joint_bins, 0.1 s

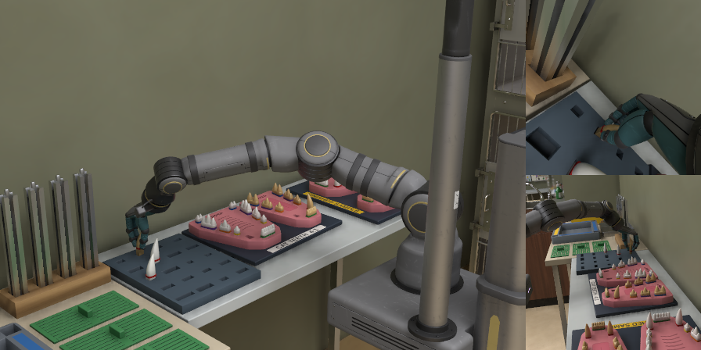R joints -14 69 55 50 -85 60 65, 606 336 848, 0 0 -100, 100 1 0, 8, tips 13 29 105, 18 50 106, 3 49 106. Torso joints 475. Base. Camera -744 1271 1605, 67 -66 -34, -70 -71 0

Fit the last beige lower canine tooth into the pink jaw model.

148 117 138 149 132 122 115 0 128 127 128 128 128 128 128 128 128 128 128 128 128
